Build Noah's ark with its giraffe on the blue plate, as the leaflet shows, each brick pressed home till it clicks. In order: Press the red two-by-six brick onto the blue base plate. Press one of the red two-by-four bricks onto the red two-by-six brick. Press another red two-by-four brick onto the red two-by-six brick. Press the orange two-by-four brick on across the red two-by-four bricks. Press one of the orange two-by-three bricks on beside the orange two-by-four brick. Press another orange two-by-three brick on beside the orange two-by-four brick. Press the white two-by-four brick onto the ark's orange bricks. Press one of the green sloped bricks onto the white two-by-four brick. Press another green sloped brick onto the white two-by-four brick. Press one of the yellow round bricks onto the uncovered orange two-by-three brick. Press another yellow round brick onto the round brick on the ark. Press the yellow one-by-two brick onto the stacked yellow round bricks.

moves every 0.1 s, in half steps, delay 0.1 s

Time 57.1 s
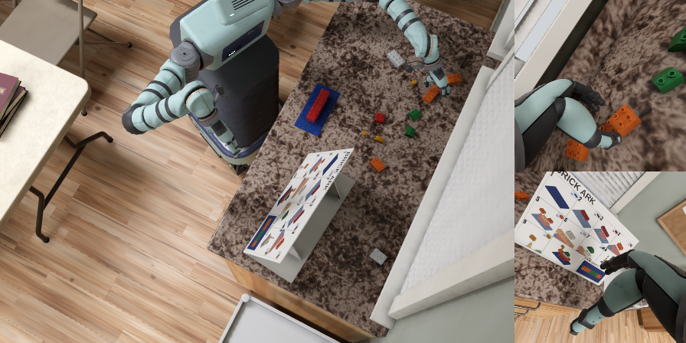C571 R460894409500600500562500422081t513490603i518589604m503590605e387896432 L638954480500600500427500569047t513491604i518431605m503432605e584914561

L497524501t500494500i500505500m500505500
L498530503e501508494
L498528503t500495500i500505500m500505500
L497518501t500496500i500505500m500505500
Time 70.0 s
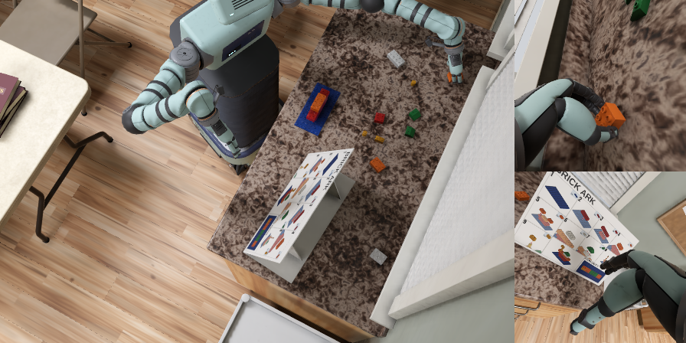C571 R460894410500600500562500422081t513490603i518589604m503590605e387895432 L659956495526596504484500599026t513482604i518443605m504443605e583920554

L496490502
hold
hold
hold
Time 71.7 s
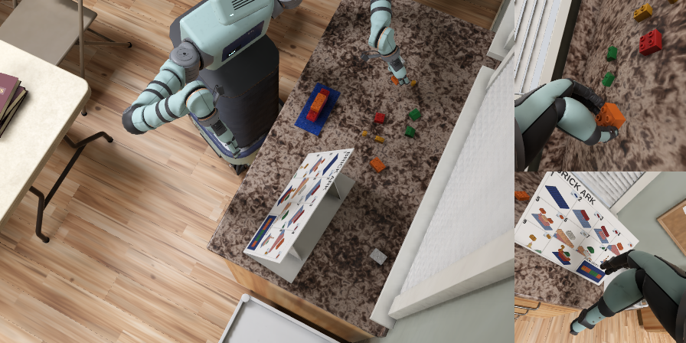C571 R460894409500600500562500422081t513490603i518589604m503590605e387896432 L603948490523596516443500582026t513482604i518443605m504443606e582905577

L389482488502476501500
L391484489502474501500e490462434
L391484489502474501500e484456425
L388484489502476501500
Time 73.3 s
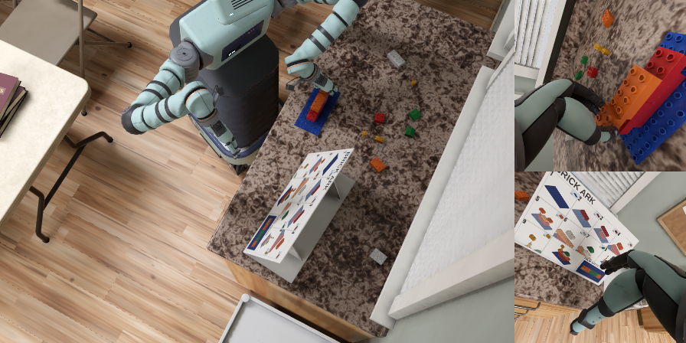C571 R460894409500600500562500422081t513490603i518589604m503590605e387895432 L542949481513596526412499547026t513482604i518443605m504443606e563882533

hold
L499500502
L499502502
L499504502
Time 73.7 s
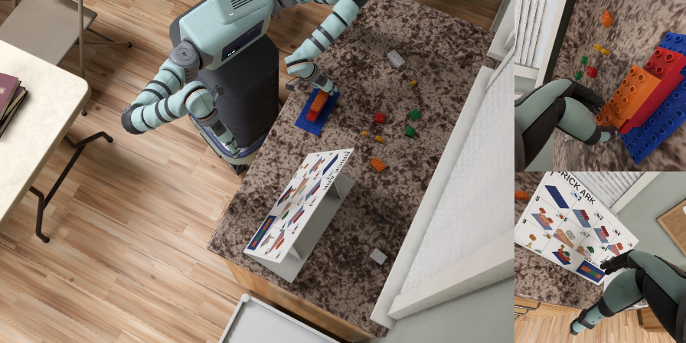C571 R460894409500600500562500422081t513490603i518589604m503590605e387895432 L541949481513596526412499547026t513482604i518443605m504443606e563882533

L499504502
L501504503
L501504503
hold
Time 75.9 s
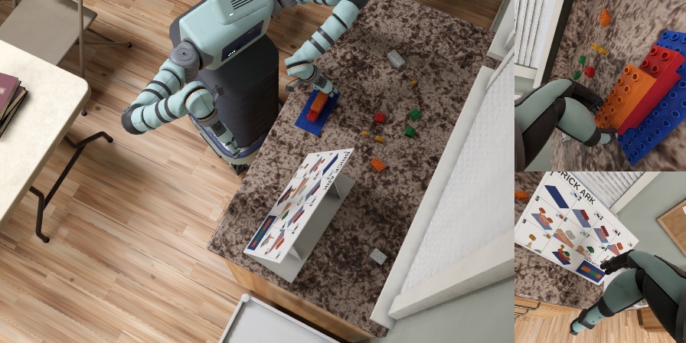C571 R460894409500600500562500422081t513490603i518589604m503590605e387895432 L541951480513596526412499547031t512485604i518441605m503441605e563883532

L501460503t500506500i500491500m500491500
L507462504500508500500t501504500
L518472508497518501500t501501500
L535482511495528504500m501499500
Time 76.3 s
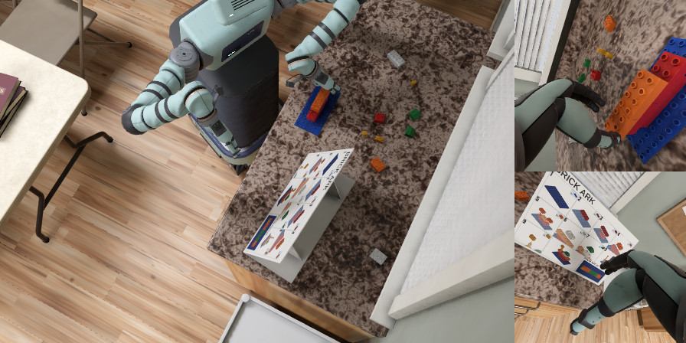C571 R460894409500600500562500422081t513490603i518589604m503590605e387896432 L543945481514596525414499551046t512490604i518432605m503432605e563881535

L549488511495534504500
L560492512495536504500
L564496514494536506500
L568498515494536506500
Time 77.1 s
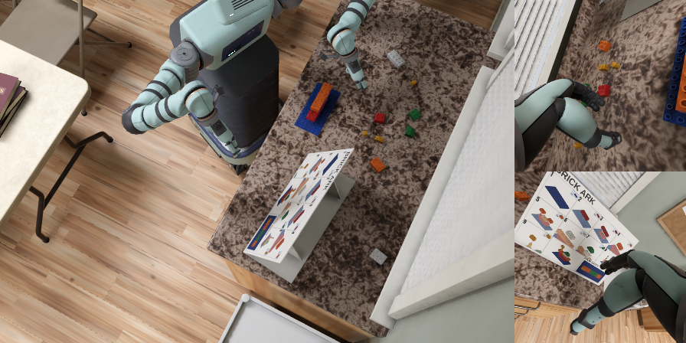C571 R460894410500600500562500422081t513490603i518589604m503590605e387896432 L570943485515598510453499588046t513490604i518432605m504431605e581901568

L575504514497536505500
L575504514497536505500
L575506514499536506500
L575506514499536506500
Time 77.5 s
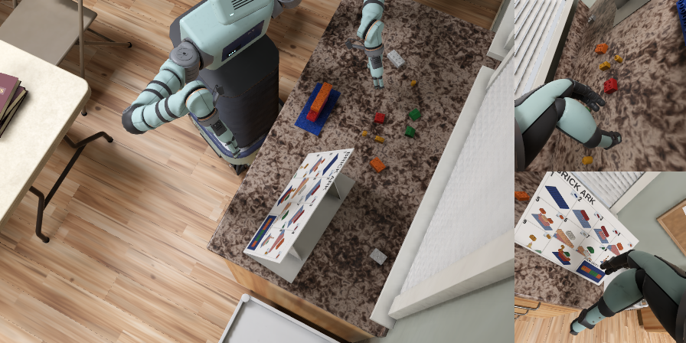C571 R460894410500600500562500422081t513490603i518589604m503590605e387896432 L585944487513599504475499597046t513490604i518432605m504431605e581906582

L576506513499538506500
L576506513500538504500
L573506513500536504500
L573508513500536504500
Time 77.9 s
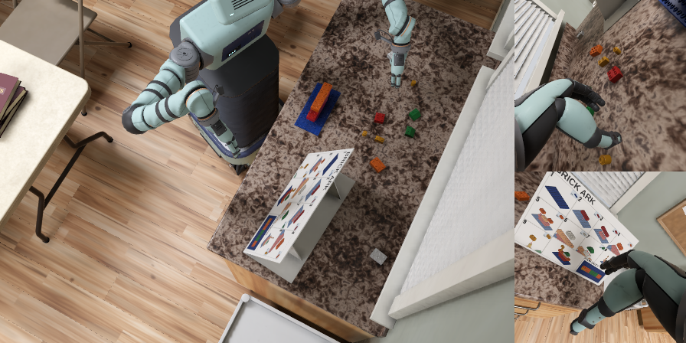C571 R460894410500600500562500422081t513490603i518589604m503590605e387896432 L604947490507600500507499600046t513490604i518432605m504431605e582910583

L572508512501536505500
L565506513501536505500
L557504510501536505500
L543502507502530504500
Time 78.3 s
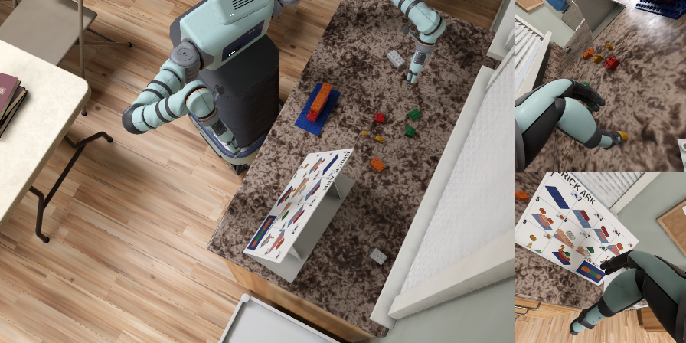C571 R460894410500600500562500422081t513490603i518589604m503590605e387896432 L620949493501600499534500594046t513490604i518432605m504431605e584916572

L527500505502522501500
L511498504
hold
L496496502501500498500
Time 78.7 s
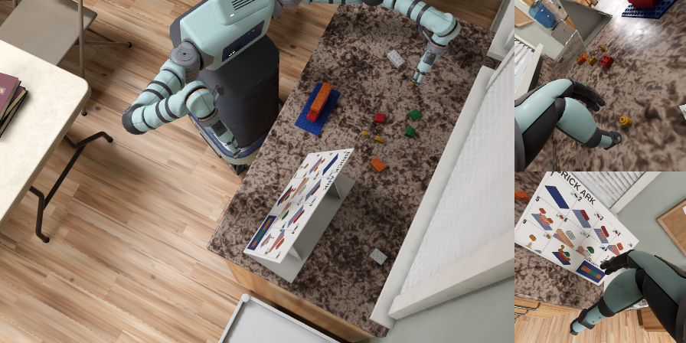C571 R460894409500600500562500422081t513490603i518589604m503590605e387896432 L625949493500600499546501589046t513490604i518432605m504431605e584917559

hold
B500500499
B501500492
B503500478
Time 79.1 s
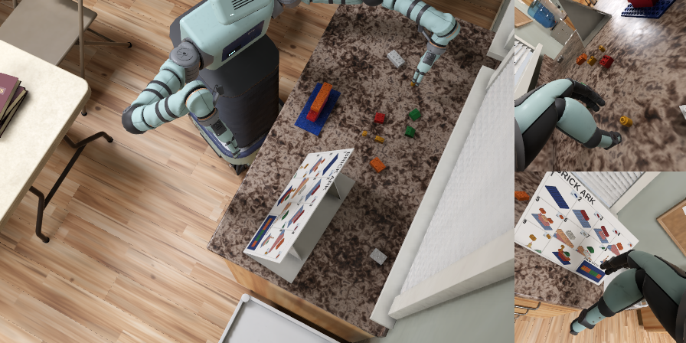C571 R460894410500600500562500421081t513490603i518589604m503590605e387896432 L625949493500600500547500588046t513490604i518432605m504431605e584917559

B506500463
B508499450
B509499441
L496496500 B510499434
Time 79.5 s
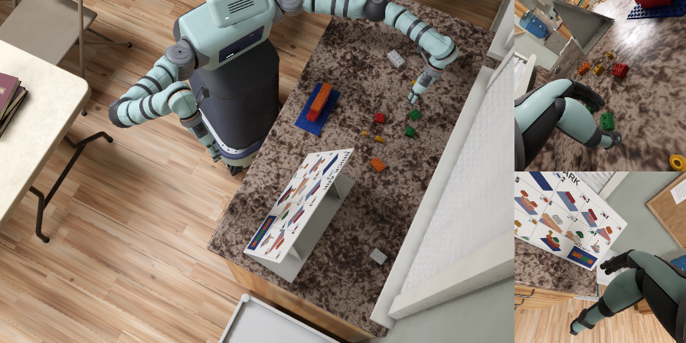C571 R443894407500600500551500414081t513490603i518589604m503590605e376896437 L618950468500600500557500582046t513490604i518432605m504431605e585917542

B510499431
B510499433
B509499439
B508499447
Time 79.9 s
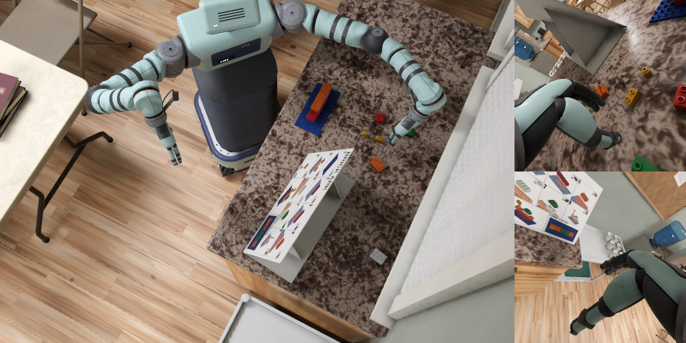C571 R415894407500600500533500405081t513490603i518589604m503590605e356896450 L599949431500600500573500568046t513490604i518432605m504431605e583917511

B506499458
B504500473
L499496506500500500500 B502500488
hold
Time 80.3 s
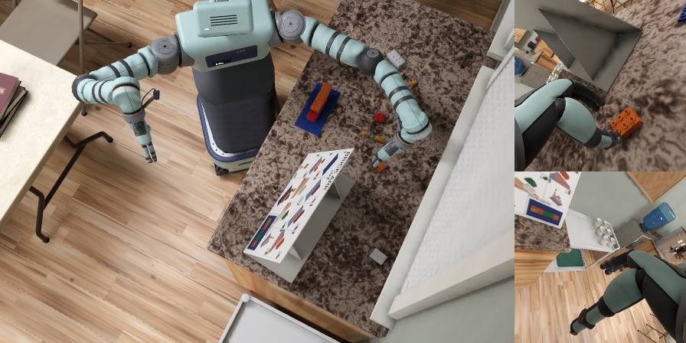C571 R400894409500600500522500402081t513490603i518589604m503590605e345896461 L586949413500600500580500560046t513490604i518432605m504431605e578917491

hold
hold
hold
hold
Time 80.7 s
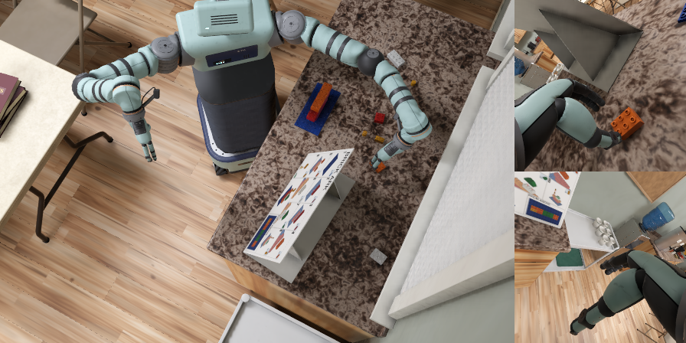C571 R401894410500600500522500402081t513490603i518589604m503590605e345896461 L586949413500600500580500560046t513490604i518432605m504431605e578917490

hold
hold
L500510502t500497500i500502500m500502500
L500526500498502500500t500494500i500505500m500505500e495528490
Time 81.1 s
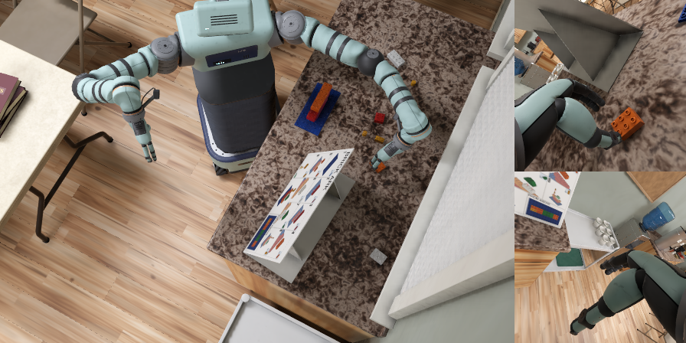C571 R401894409500600500522500402081t513490603i518589604m503590605e345896461 L586950413500600500580500560046t513490604i518432605m504431605e578917490

L498542500e499540492
L498550502500500500500t500495500i500505500m500505500e500536496
L498540502t500496500i500505500m500505500e498528496
L500524504t500497500i500505500m500505500
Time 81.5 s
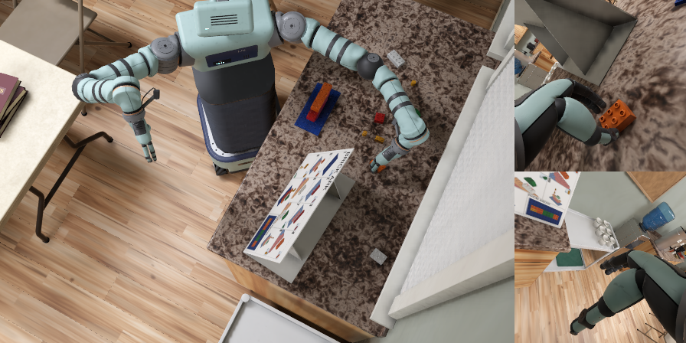C571 R401894409500600500522500402081t513490603i518589604m503590605e345896461 L586958412500600500581500559036t513485604i518437605m504436605e578924490

L498508504t500496500i500505500m500505500
L498500504i500506500m500505500
Li500503500m500501500
Lt501489498i500507498m500502499
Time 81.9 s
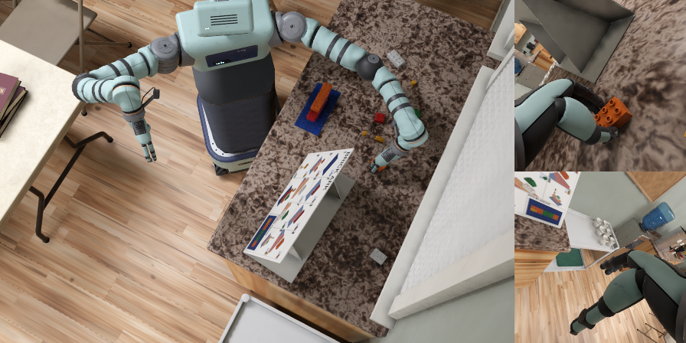C571 R401894409500600500522500402081t513490603i518589604m503590605e345896461 L586962413500600499581500559029t513483605i518442606m504442605e578926491

L500488502t501481495i500511496m500504498
L500476502t502479494i500512496m500505498
L498464504t502479494i499514496m500507498
L498458504
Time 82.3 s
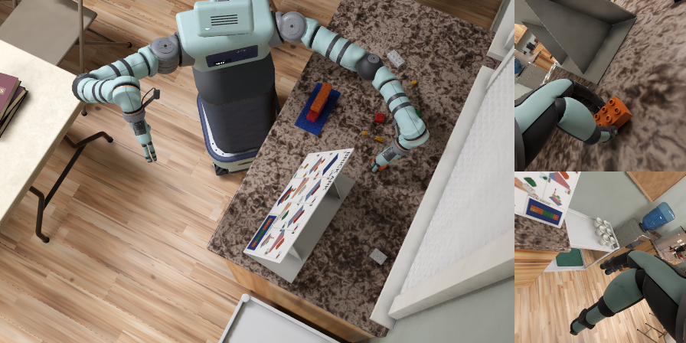C571 R401894409500600500522500402081t513490603i518589604m503590605e345896461 L586960412500600500581500559027t513481604i518442605m504442605e578925490

L498468504
L498482504
L498490502
hold
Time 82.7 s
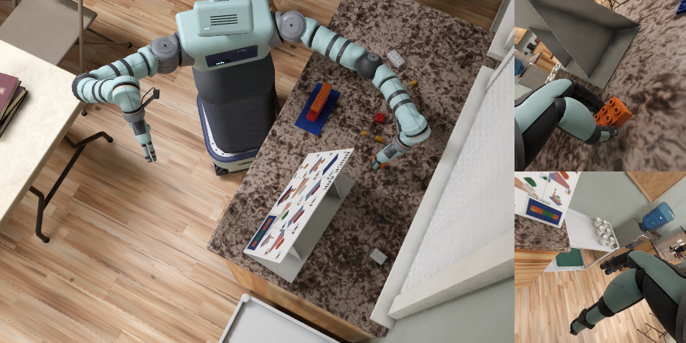C571 R401894409500600500522500402081t513490603i518589604m503590605e345896461 L586954413500600499581500559026t513481604i517443605m504442605e578922490

hold
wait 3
L496496504
hold
hold
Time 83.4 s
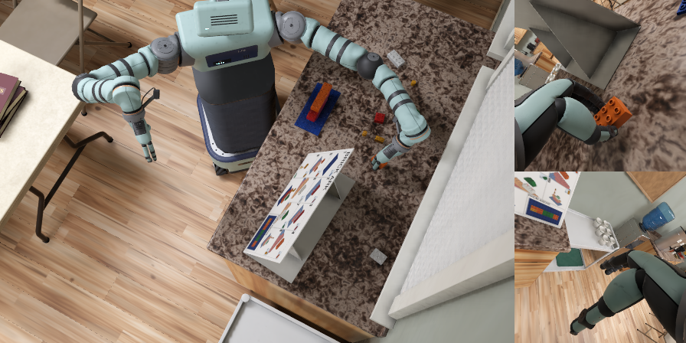C571 R401894409500600500522500402081t513490603i518589604m503590605e345896461 L586953413500600500581500559026t513481604i517442605m504442605e578922490

L475492510
L452486518
L431480534
L416476549
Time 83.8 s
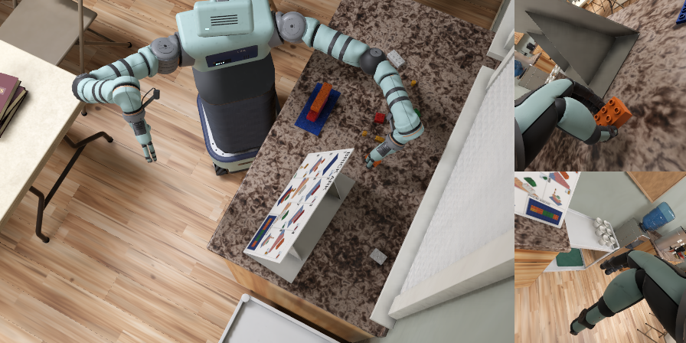C571 R401894409500600500522500402081t513490603i518589604m503590605e345896461 L581952414500600500581500559026t513481604i517442605m504442605e580922494

L409474559
L407472560e518472554
L407472560e512470547
L407470558
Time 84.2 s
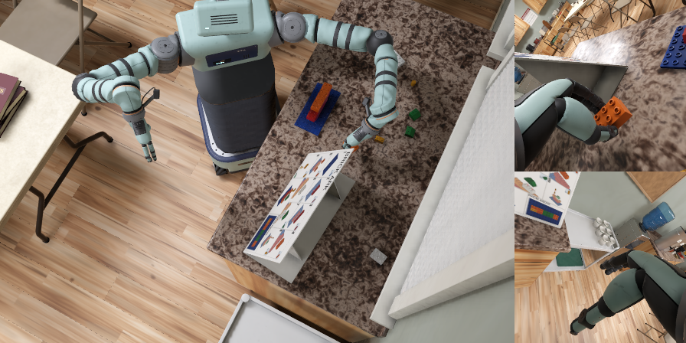C571 R401894409500600500522500402081t513490603i518589604m503590605e345896461 L562947426501600499581500559026t513481604i517442605m504442605e586918509

L405470552
L406468546
L419472533500490502500
L434476523500480502500
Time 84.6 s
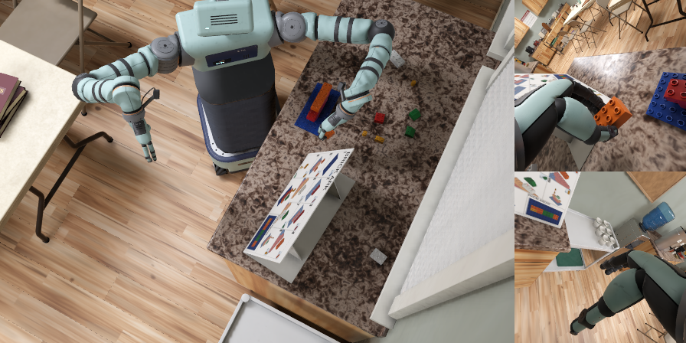C571 R401894409500600500522500402081t513490603i518589604m503590605e345896461 L541942437501600499581500559026t513481604i517442605m504442605e587913515

L443478515500472502500
L445480511500466502500
L445482507500464502500
L443482505500462502500
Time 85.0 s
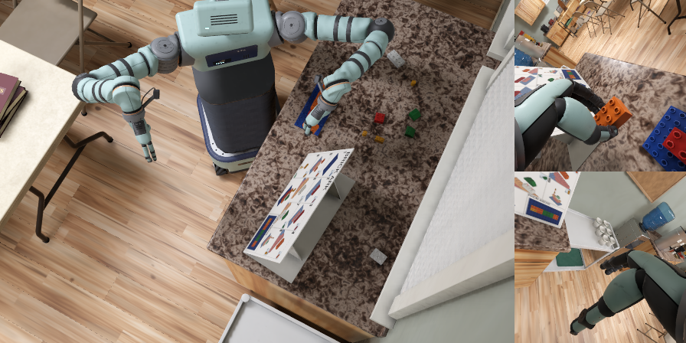C571 R401894409500600500522500402081t513490603i518589604m503590605e345896461 L526937441501600500564500577026t513481604i517442605m504442605e586909514

L444482499500462500500
L444482495500462500500
L447484492500462502500
L449486488498462502500
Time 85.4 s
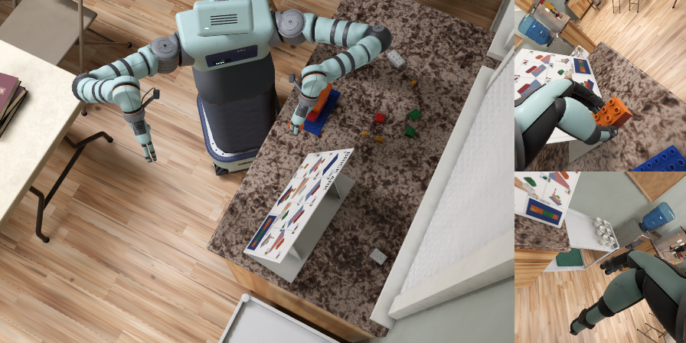C571 R401894409500600500522500402081t513490603i518589604m503590605e345896461 L514934440501600500539500592026t513481604i517442605m504442605e583906505

L449488484498462500500
L449490482500462500500
L450492478500462502500
L452494474500462502500
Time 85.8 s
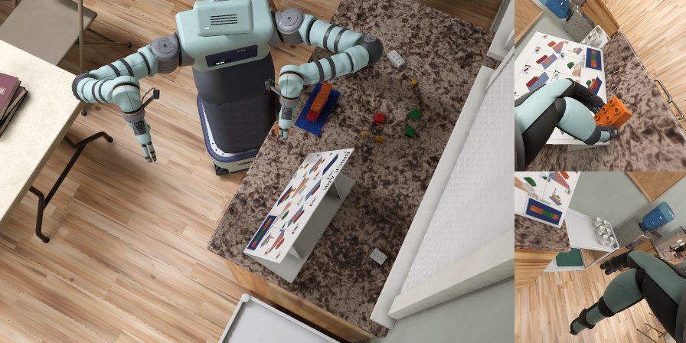C571 R401894409500600500522500402081t513490603i518589604m503590605e345896461 L503932435501600500511500599026t513481604i517442605m504442605e574900491

L452494474500462500500
L452496474498462500500
L452500476498462500500
L453502480500462500500
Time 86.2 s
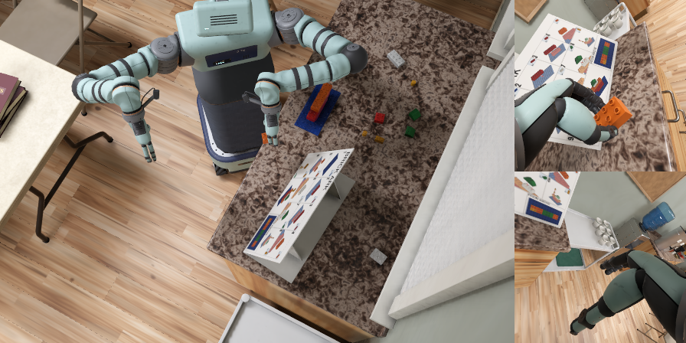C571 R401894409500600500522500402081t513490603i518589604m503590605e345896461 L492932429501600500481500598026t513481604i517442605m504442605e559891479

L457502486498462500500
L460502493498464502500
L468502499498470502500
L478502502498478500500
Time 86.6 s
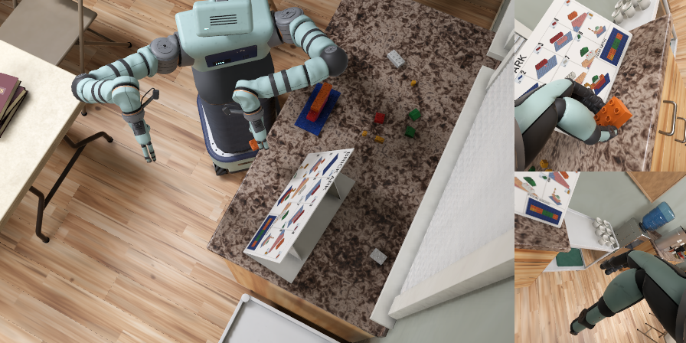C571 R400894409500600500522500402081t513490603i518589604m503590605e345896461 L482933425501600501454500589026t513481604i517442605m504442605e543883473

L490500503500488500500
L498500504
hold
hold
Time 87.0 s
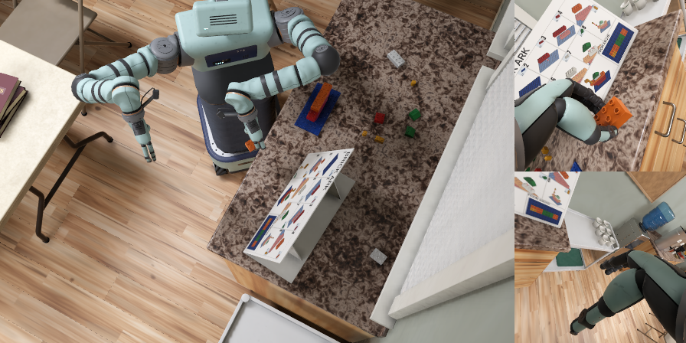C571 R401894409500600500522500402081t513490603i518589604m503590605e345896461 L480934426501600501447500585026t513481604i517442605m504442605e537880472

hold
hold
L502496502
L504496502
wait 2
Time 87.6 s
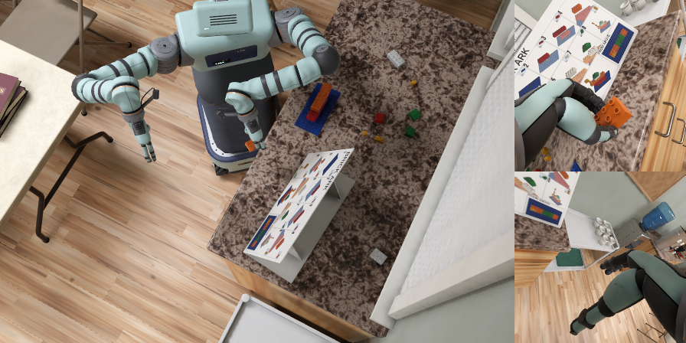C571 R400894409500600500522500402081t513490603i518589604m503590605e345896461 L480934425501600501448500585026t513481604i517442605m504442605e537880472

hold
B500500503
B499499513
B498499527
B497498541
